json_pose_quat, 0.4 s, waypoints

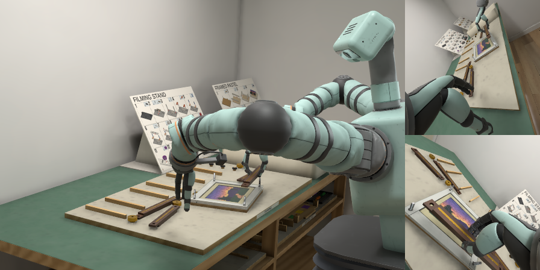R 475 -150 96, 1 0 -100, 99 14 1, 16, tips 13 26 104, 17 53 105, 3 55 104. L 453 292 131, 0 0 -100, -64 77 0, 72, tips 12 3 105, 18 -82 106, 3 -82 105. Base. Camera -218 1398 560, 48 -85 -20, -86 -50 4
{"right": {"position": [0.475, -0.150, 0.096], "rotation": [0.003, 0.654, 0.756, 0.004], "gripper": 0.016, "thumb": [0.013, 0.026, 0.104], "index": [0.017, 0.053, 0.105], "middle": [0.003, 0.055, 0.104]}, "left": {"position": [0.453, 0.292, 0.131], "rotation": [0.000, -0.343, 0.939, -0.001], "gripper": 0.072, "thumb": [0.012, 0.003, 0.105], "index": [0.018, -0.082, 0.106], "middle": [0.003, -0.082, 0.105]}, "base": [0.000, 0.000, 0.000]}

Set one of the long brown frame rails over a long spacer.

{"right": {"position": [0.467, -0.122, 0.084], "rotation": [0.003, 0.644, 0.765, 0.006], "gripper": 0.001, "thumb": [0.014, 0.038, 0.100], "index": [0.017, 0.045, 0.103], "middle": [0.003, 0.051, 0.103]}, "left": {"position": [0.453, 0.291, 0.131], "middle": [0.003, -0.082, 0.106]}}
